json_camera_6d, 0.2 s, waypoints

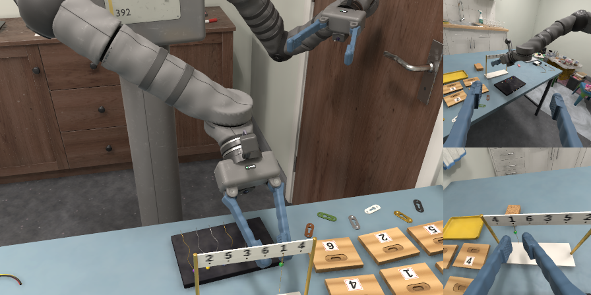R 81 166 630, 28 90 -33, -94 19 -28, 20. L 219 -219 920, -55 65 -53, -83 -31 47, 124. Camera 1379, -1 -84 -54
{"right": {"position": [0.081, 0.166, 0.630], "rotation": [0.191, -0.393, -0.900, -0.941, 0.186, -0.281], "gripper": 0.020}, "left": {"position": [0.219, -0.219, 0.920], "rotation": [-0.141, -0.693, -0.707, -0.826, -0.312, 0.470], "gripper": 0.124}}

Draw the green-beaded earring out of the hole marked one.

{"right": {"position": [0.085, 0.173, 0.620], "rotation": [0.191, -0.394, -0.899, -0.941, 0.189, -0.283], "gripper": 0.020}, "left": {"position": [0.219, -0.219, 0.920], "rotation": [-0.141, -0.693, -0.707, -0.825, -0.312, 0.471], "gripper": 0.124}}
